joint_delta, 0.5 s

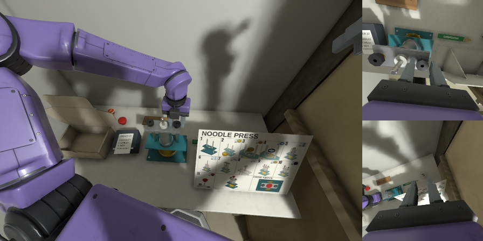R joints 156 42 66 90 83 108 3, 499 -199 574, 50 5 -87, 11 -99 0, 28. L joints 148 30 38 118 111 73 45, 428 150 253, 0 0 -100, 21 -98 -1, 38. Torso joints 743. Base. Camera 121 25 692, 58 20 -79, 33 -94 0

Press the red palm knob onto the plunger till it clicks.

R500499500499500500500500 L541462471421504569529500 B500500500
